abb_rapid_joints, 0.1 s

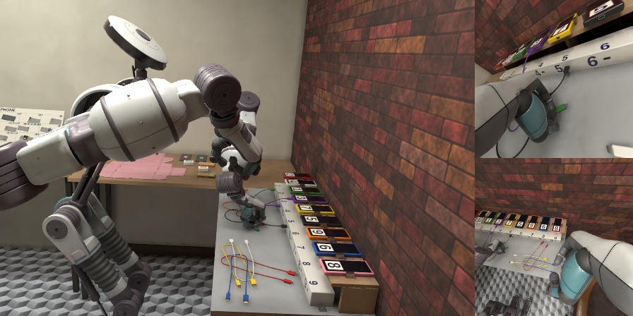R joints 137 100 -86 115 -67 92 -141, 452 -488 417, -34 50 -80, 90 -7 -42, 9, tips 24 37 133, 26 80 135, 8 54 93. L joints 117 17 -126 118 -130 90 -32, 581 14 2, 3 2 -100, -81 -59 -4, 0, tips 24 -48 133, 28 -66 135, 9 -55 86. Torso joints 461. Base. Camera 435 -1366 707, 4 96 -28, 100 -2 6
T_ROB_R: MoveAbsJ [136.7,99.8,-86.2,115.0,-67.3,92.0,-140.7], vmax, fine, tool0;
T_ROB_R: g_MoveTo 9.2;
T_ROB_R: Set_thumb [24.1,37.2,133.1];
T_ROB_R: Set_index [26.0,79.5,135.2];
T_ROB_R: Set_middle [8.4,54.2,93.0];
T_ROB_L: MoveAbsJ [117.5,17.0,-126.2,118.4,-129.8,90.3,-31.7], vmax, fine, tool0;
T_ROB_L: g_MoveTo 0.0;
T_ROB_L: Set_thumb [23.9,-47.7,133.2];
T_ROB_L: Set_index [27.7,-65.6,135.2];
T_ROB_L: Set_middle [8.6,-54.5,85.9];
Set_torso [460.8];
Set_base [0.0,0.0,0.0];

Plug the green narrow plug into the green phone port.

T_ROB_R: g_MoveTo 9.4;
T_ROB_R: Set_thumb [24.2,37.0,133.3];
T_ROB_R: Set_index [25.6,79.6,135.3];
T_ROB_R: Set_middle [8.3,54.0,93.3];
T_ROB_L: MoveAbsJ [118.3,17.3,-125.7,119.1,-129.0,90.6,-32.1], vmax, fine, tool0;
T_ROB_L: Set_thumb [25.3,-58.2,127.9];
T_ROB_L: Set_index [29.4,-55.6,129.8];
T_ROB_L: Set_middle [8.6,-54.5,83.3];
Set_base [-0.1,0.0,0.0];
